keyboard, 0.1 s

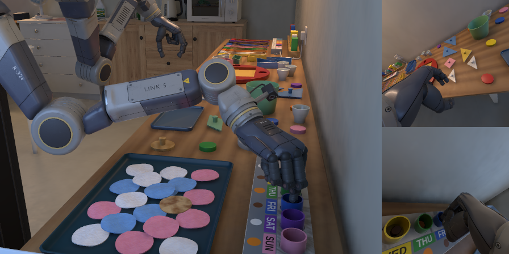R 165 337 579, 18 96 -23, 59 -30 -75, 0, tips 21 44 80, 17 48 125, 6 44 75, -10 40 66, -22 39 60. L -72 242 1411, 0 100 0, -99 0 -14, 45, tips 16 -17 124, 24 -77 126, 6 -77 125, -10 -41 66, -21 -39 59. Base. Camera 384, 0 35 94, 100 1 0

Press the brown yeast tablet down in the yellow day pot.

R> d1 r9 w5 L> x1
